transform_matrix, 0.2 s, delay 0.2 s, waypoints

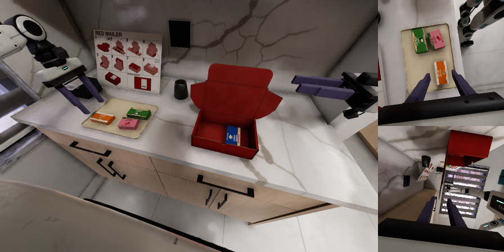R 564 -198 1155, -1 100 0, -100 -1 0, 39. L 440 528 1012, 0 -21 -98, -100 -2 0, 69. Base. Head 16 48. Camera 146 22 1347, 65 19 -74, 28 -96 0
right matrix: -0.002 -1.000 -0.006 0.564 -0.003 -0.006 1.000 -0.198 -1.000 0.002 -0.003 1.155; gripper: 0.039
left matrix: 0.017 -1.000 0.004 0.440 -0.978 -0.017 -0.210 0.528 0.210 -0.001 -0.978 1.012; gripper: 0.069
base: 0.000 0.000 0.000
head: 0.280 0.834

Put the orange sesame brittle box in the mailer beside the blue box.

right matrix: 0.008 -1.000 -0.012 0.564 -0.006 -0.012 1.000 -0.199 -1.000 -0.008 -0.006 1.156
left matrix: 0.018 -1.000 0.009 0.440 -0.977 -0.020 -0.210 0.528 0.210 -0.005 -0.978 0.962
head: 0.274 0.831
